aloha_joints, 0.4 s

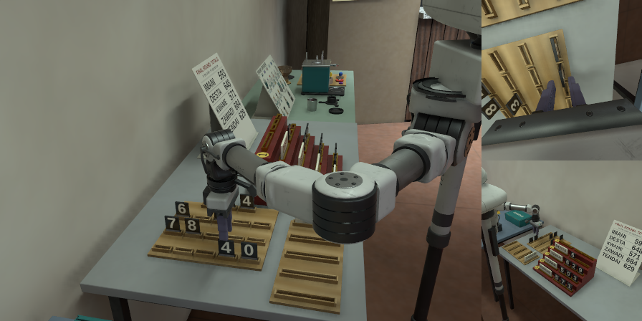R joints -51 90 94 113 91 87 131, 695 -40 91, 0 0 -100, 22 97 0, 26. Torso joints 637. Base. Camera 627 780 664, 3 -90 -43, -100 -1 -4
[-0.895, 1.577, 1.634, 1.969, 1.592, 1.511, 2.292, 0.24, 0.637, 0.000, 0.000, 0.000]

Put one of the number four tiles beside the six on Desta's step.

[-0.895, 1.568, 1.640, 1.970, 1.605, 1.509, 2.289, 0.24, 0.637, 0.000, 0.000, 0.000]
